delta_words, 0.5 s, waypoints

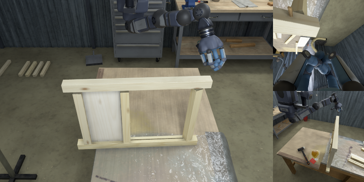R 339 581 828, 29 82 -49, 82 -48 -32, 0, tips 0 17 102, -12 7 115, -2 -3 133, 15 -7 120. Base. Camera 1100, 0 64 77, 100 1 0

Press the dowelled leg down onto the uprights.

R left 1 down 14 near 7 tipaway 1 cw 1 tipleft 1t500480529i514495409m503507391r476508399
